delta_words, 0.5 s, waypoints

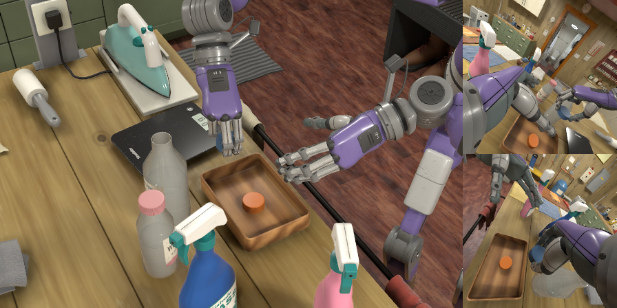R -18 734 854, 0 100 0, 16 0 -99, 35, tips 15 22 124, 24 72 126, 6 72 125, -10 44 55. L 97 694 795, -82 42 39, 43 0 90, 96, tips 15 12 123, 21 -106 124, 4 -106 125, -12 -107 122. Camera 917, -1 67 74, 100 2 0

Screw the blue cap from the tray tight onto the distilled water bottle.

R left 80 up 65 near 10 tipaway 0 close 14t502525493i498486497m500488496r500500500 L down 1 tipright 1t500500500i500500500m500500500r500500500
